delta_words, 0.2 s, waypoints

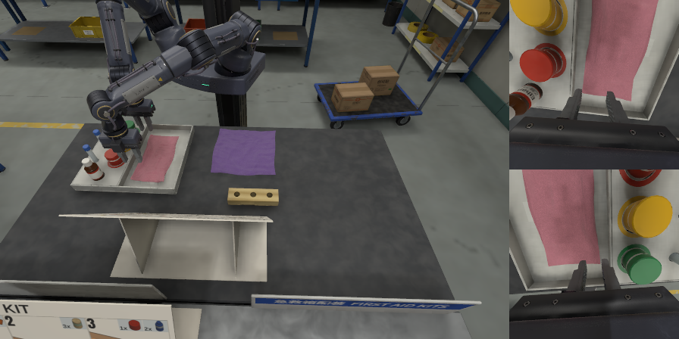R -432 667 762, 0 100 0, -100 0 4, 24. L -424 651 579, 0 100 0, 100 0 1, 40. Base. Camera 747, 1 77 63, 100 -1 0

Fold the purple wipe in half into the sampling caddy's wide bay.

R right 39 up 19 near 6 ccw 11 open 16 L right 95 up 4 away 25 ccw 17 B500499500
